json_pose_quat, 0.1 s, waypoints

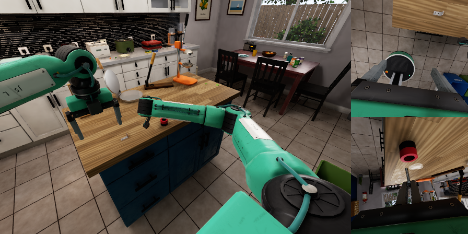R 718 -441 104, 40 -72 -56, 88 47 2, 8. L 571 -93 249, 0 0 -100, 0 -100 0, 110. Camera 126 -56 561, 64 -50 -58, -61 -79 0
{"right": {"position": [0.718, -0.441, 0.104], "rotation": [0.405, 0.459, 0.756, -0.234], "gripper": 0.008}, "left": {"position": [0.571, -0.093, 0.249], "rotation": [0.001, -1.000, 0.000, 0.001], "gripper": 0.110}}

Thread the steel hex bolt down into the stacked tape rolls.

{"right": {"position": [0.720, -0.428, 0.097], "rotation": [0.472, 0.410, 0.740, -0.249], "gripper": 0.000}, "left": {"rotation": [0.000, -1.000, 0.000, 0.000]}}
